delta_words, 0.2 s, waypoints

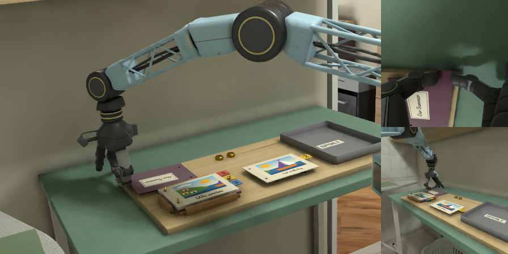R -243 543 1247, 0 100 0, -44 0 90, 20, tips 0 -23 157, 30 117 163, 0 20 158, -30 118 163. Camera 574, -3 31 95, 100 9 0

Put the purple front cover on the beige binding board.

R right 17 up 29 near 2 open 11t500494500i500508494m500506502r500505495
